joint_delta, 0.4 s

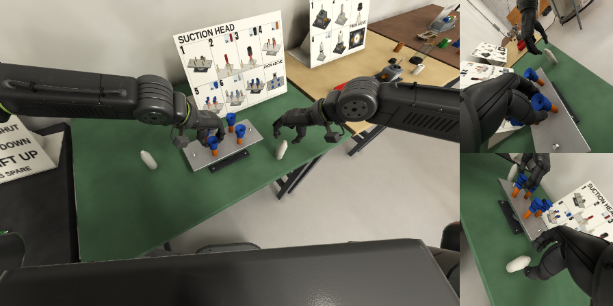R joints 106 72 -114 127 88 -43 0, 431 -195 104, 0 0 -100, 59 81 0, 38, tips 13 14 104, 20 65 105, 5 65 105, -9 34 55, -18 33 50. L joints 107 41 -111 126 76 -41 32, 418 24 123, -1 -1 -100, -49 87 0, 20, tips 13 -20 104, 20 -55 106, 5 -51 105, -8 -36 47, -18 -36 43. Torso joints 702. Base. Camera 124 -6 509, 54 -4 -84, -7 -100 0

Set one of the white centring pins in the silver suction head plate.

R500499500499501500499499t500500500i500500500m500500500r500500500l501500499 L491498497497490503502485t502482495i499511497m500507497r500500500l500500500 B500500500
